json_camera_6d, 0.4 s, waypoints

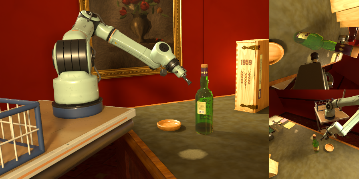R 249 -26 1208, 64 73 -21, 58 -65 -49, 40. Camera 441, -5 -98 -19
{"arm": {"position": [0.249, -0.026, 1.208], "rotation": [0.502, -0.193, 0.843, 0.578, -0.650, -0.493], "gripper": 0.040}}

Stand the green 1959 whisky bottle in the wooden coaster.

{"arm": {"position": [0.278, -0.004, 1.196], "rotation": [0.500, -0.195, 0.844, 0.578, -0.651, -0.493], "gripper": 0.000}}
